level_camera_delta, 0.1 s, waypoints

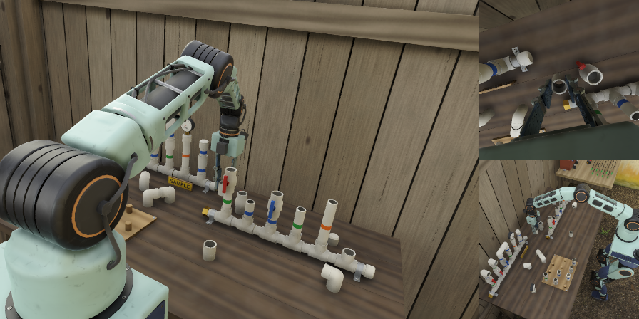R 3 484 954, 1 100 -1, 90 -1 -43, 32. Base. Camera 564, 5 37 93, 99 -12 0

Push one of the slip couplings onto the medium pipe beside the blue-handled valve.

R522455484499500500489 B500500500
